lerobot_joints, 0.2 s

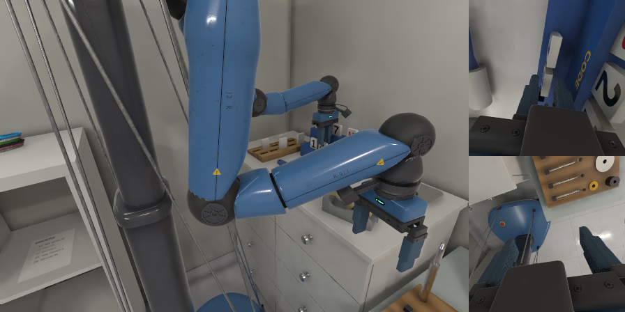R joints 18 -17 129 0 -112 -18, 305 -290 132, 0 0 -100, 0 -100 0, 94. L joints 3 26 74 0 -99 94, 590 241 110, 0 0 -100, 99 11 0, 25. Torso joints 845. Base. Camera -62 -545 512, 28 86 -42, 94 -34 -7
{"right_j1.pos": 18.3, "right_j2.pos": -17.2, "right_j3.pos": 129.1, "right_j4.pos": 0.0, "right_j5.pos": -112.0, "right_j6.pos": -18.3, "right_grip.pos": 100, "left_j1.pos": 2.8, "left_j2.pos": 25.7, "left_j3.pos": 73.7, "left_j4.pos": -0.2, "left_j5.pos": -99.2, "left_j6.pos": 93.8, "left_grip.pos": 27, "t1.pos": 845.0, "forward.pos": 0.0, "left.pos": 0.0, "turn_left.pos": 0.0}

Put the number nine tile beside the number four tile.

{"right_j1.pos": 18.3, "right_j2.pos": -17.2, "right_j3.pos": 129.1, "right_j4.pos": 0.0, "right_j5.pos": -112.0, "right_j6.pos": -18.3, "right_grip.pos": 100, "left_j1.pos": 3.8, "left_j2.pos": 26.7, "left_j3.pos": 79.1, "left_j4.pos": -0.1, "left_j5.pos": -105.6, "left_j6.pos": 92.2, "left_grip.pos": 27, "t1.pos": 845.0, "forward.pos": 0.2, "left.pos": 0.1, "turn_left.pos": 0.0}
